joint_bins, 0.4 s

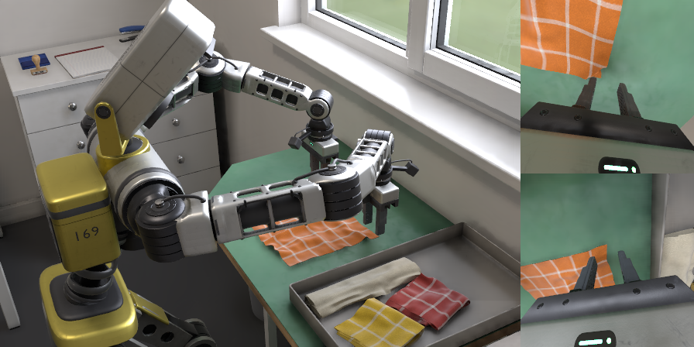R joints 96 20 -106 65 -79 80 44, 555 -120 45, 1 0 -100, 0 -100 0, 39. L joints 104 17 -121 65 114 -72 41, 555 126 44, 0 0 -100, 0 100 0, 39. Torso joints 300. Base. Camera -151 -1078 875, 35 79 -50, 90 -43 -5

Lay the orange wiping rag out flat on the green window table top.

138 142 130 140 131 136 125 90 142 141 124 141 133 123 124 90 129 128 128 128
